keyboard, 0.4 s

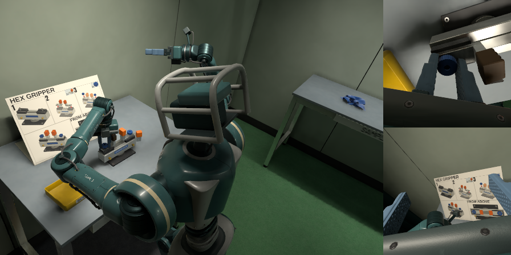R -90 405 1049, -97 18 16, 20 31 93, 110. L -259 813 920, 0 100 0, 92 -1 39, 25. Base. Camera 916, 9 58 81, 99 -16 0

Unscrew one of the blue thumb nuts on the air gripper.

L> k1 q49 x8
